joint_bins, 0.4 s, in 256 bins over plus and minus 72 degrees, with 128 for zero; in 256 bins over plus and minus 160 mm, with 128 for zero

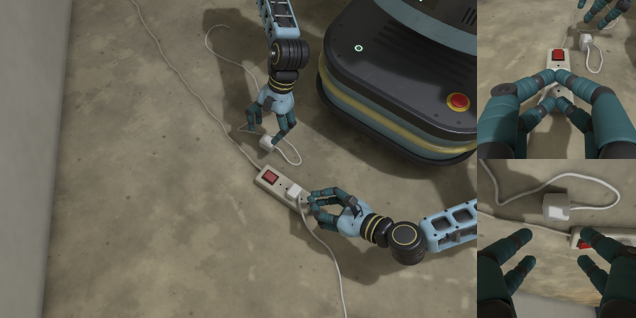R joints -6 51 -34 131 18 -74 -41, 368 -210 98, 40 2 -91, -7 100 0, 52, tips 19 -34 131, 19 34 131, -19 34 131, -19 -34 131. L joints 25 27 -50 76 105 -53 2, 447 -3 94, 1 -90 -44, -100 -1 0, 0, tips 19 5 130, 19 -8 130, -19 -7 130, -19 6 131. Torso joints 19. Camera 767 108 1020, -29 -32 -90, -63 77 -7

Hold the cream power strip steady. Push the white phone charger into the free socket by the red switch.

127 127 127 126 126 130 129 104 128 131 128 128 124 127 128 124 127 128 132 127 128 126 128 126 128 129 127 0 128 128 128 128 128 128 128 128 128 128 128 128 128
